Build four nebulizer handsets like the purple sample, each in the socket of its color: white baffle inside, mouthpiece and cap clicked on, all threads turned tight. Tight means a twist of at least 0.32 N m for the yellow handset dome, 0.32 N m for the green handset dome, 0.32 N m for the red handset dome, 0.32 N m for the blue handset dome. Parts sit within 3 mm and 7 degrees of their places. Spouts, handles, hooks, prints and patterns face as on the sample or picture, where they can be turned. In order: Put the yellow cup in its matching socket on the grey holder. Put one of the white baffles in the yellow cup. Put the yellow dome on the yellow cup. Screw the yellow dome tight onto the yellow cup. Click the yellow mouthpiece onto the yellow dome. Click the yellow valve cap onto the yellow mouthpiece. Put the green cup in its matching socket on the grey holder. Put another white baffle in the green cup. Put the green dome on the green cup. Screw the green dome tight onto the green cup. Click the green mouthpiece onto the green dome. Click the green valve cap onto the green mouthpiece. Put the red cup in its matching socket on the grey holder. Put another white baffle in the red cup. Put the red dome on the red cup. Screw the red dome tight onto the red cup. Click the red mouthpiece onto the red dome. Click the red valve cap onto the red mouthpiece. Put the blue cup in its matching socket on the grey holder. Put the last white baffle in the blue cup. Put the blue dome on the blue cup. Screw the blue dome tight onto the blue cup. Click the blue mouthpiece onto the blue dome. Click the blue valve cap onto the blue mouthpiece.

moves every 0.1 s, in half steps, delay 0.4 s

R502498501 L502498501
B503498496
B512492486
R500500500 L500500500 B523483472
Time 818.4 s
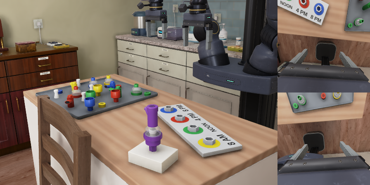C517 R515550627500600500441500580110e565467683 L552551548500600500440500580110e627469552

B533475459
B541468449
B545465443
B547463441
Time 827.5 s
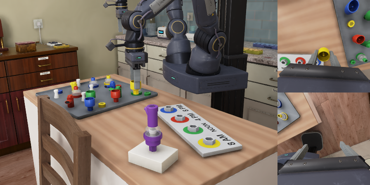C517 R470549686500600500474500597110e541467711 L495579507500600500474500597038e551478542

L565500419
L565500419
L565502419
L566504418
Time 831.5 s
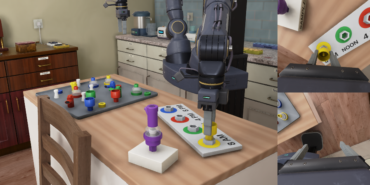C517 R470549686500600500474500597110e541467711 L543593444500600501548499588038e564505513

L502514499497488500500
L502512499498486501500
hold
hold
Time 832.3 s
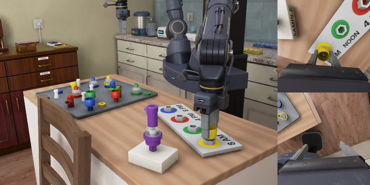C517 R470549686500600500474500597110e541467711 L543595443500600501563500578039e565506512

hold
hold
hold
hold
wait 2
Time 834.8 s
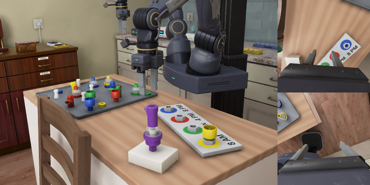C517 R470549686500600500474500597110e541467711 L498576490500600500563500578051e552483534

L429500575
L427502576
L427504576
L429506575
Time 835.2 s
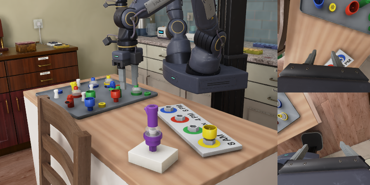C517 R470549686500600500474500597110e541467711 L481576506500600500562500578051e544484537

L427506576
L428508574
L428512574
L430516574
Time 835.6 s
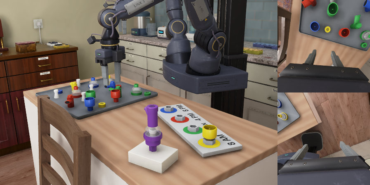C517 R470549686500600500474500597110e541467711 L465577523500600500563500578051e533487541

L432518573
L439524565
L451530551
L471532531
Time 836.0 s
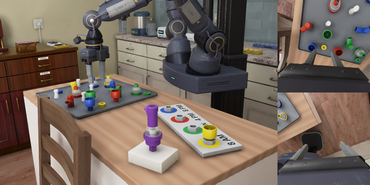C517 R470549686500600500474500597110e541467711 L449580539500600500563500578051e520493548

L485528516
L496514505
hold
hold
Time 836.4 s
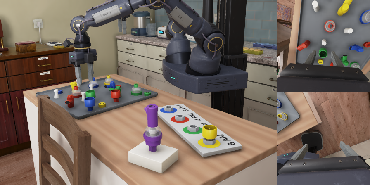C517 R470549686500600500474500597110e541467711 L436586552501600500563500578051e509501554

L502498499
L502502499500500500481
L500520497
L500538497
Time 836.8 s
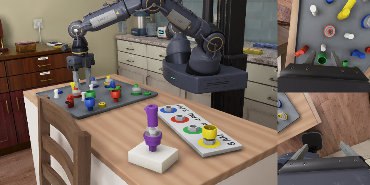C517 R470549686500600500474500597110e541467711 L435589554500600500563500578051e508502554

L500540497
L502530499
L503516500
hold
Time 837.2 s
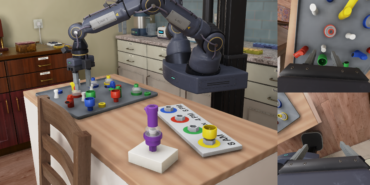C517 R470549686500600500474500597110e541467711 L434593553500600500563500578050e507505554

hold
hold
hold
hold
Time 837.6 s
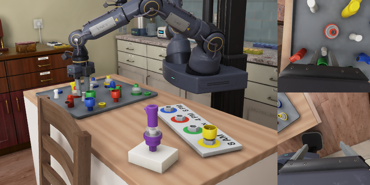C517 R470549686500600500474500597110e541467711 L434598553500600500563500578032e506507554

hold
hold
L502500499
L503500498
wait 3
L501498502500500500483
hold
hold
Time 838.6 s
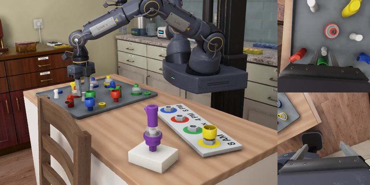C517 R470549686500600500474500597110e541467711 L435598553500600500563500578032e506507553

hold
hold
hold
hold
L502498499500500500497
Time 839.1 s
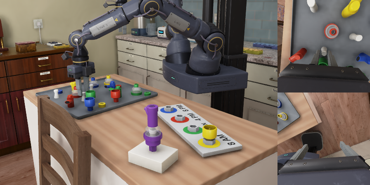C517 R470549686500600500474500597110e541467711 L434598553500600500563500578018e506507554

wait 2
L503500500
L503490500
L503470500
L505444496
L511420492
L521408482
L535408469
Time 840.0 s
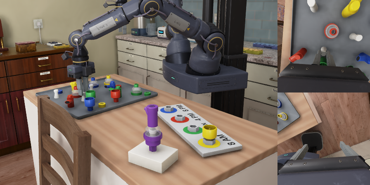C517 R470549686500600500474500597110e541467711 L434596553501600500563500578018e507505554

L548420454
L560438443
L567450433
L572462429500500500500
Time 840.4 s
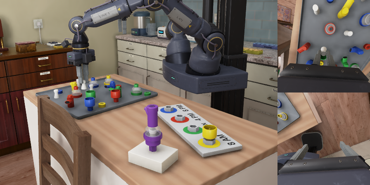C517 R470549686500600500474500597110e541467711 L438579550500600500563500578018e514496552

L575472427
L574480428
L575486427
L577490426
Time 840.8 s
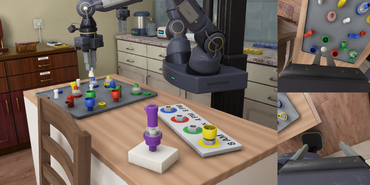C517 R470549686500600500474500597110e541467711 L451566537500600500563500578018e528487547

L575494427
L577498426
L575500427
L577500426
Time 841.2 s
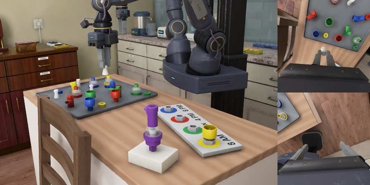C517 R470549686500600500474500597110e541467711 L467562521500600500563500578018e541482542

L577502426
L575506427
L577506426
L575506427
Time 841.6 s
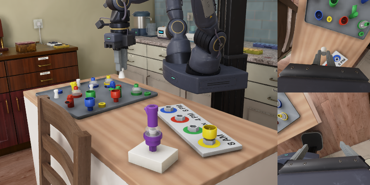C517 R470549686500600500474500597110e541467711 L483562504500600500563500578018e550480539

L577508426
L576510428
L578512427
L575514427
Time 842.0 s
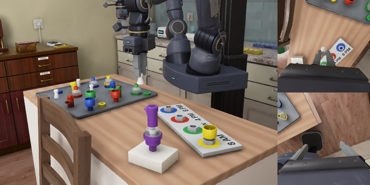C517 R470549686500600500474500597110e541467711 L500563487500600500563500578018e557481536

L575516427
L576516428
L575518430
L573524431
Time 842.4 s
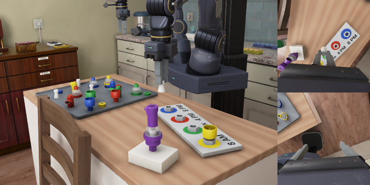C517 R470549686500600500474500597110e541467711 L516566471500600501563499578018e560484531

L568530434
L557532445
L545534459
L524530479
